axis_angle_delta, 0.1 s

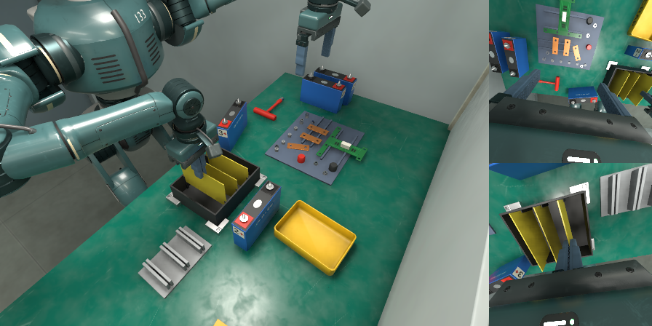R 407 -61 921, -1 0 -100, 8 -100 0, 1. L 480 291 1080, -1 -1 -100, 0 -100 1, 110. Base. Camera 791 -312 1425, -47 49 -73, 76 65 -4

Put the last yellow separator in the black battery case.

right position: 0.0 0.0 -2.2; rotation: 0.61 -0.79 -0.09 0.1; gripper: 0.0
left position: 0.0 0.0 0.0
